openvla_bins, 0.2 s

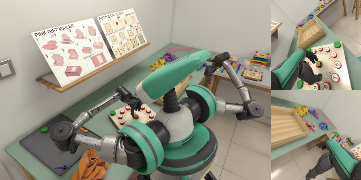R 498 -83 1259, -3 84 54, 11 -54 84, 96, tips 15 -12 123, 21 106 124, 4 106 125, -13 107 122, -28 104 102. L 1 131 1085, 0 84 54, -44 49 -75, 45, tips 15 -16 124, 24 -77 126, 6 -76 125, -10 -40 65, -22 -39 57. Base. Camera 824, 1 -84 -55

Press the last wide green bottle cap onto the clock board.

128 128 128 128 128 128 255 128 128 128 128 128 128 128 128 128 128 128 128 128 128 128 85 131 126 128 115 120 120 128 128 128 128 128 128 128 128 128 128 128 129 128 128 129 128 128 128
